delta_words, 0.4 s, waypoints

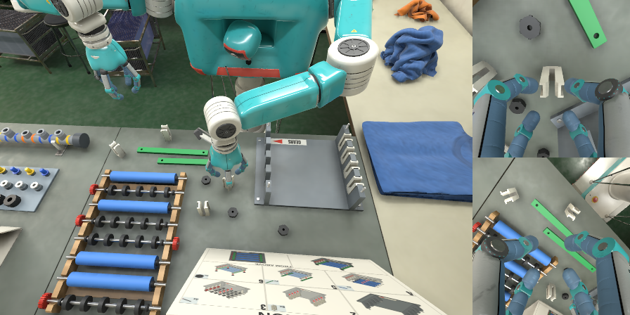R -308 402 499, 0 100 0, 99 0 -10, 41, tips 0 -27 123, 27 0 123, 0 27 123, -27 0 123. L -42 569 337, -1 100 -1, -13 1 99, 41, tips 0 27 123, 27 0 123, 0 -27 123, -27 0 123. Base. Camera 1417, -3 83 56, 100 3 0

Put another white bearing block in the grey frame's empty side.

R right 0 open 1t500500500i500500500m500500500r500500500 L down 29 away 1 ccw 1 open 1t500500500i499500500m500499500r500500500 B501500500
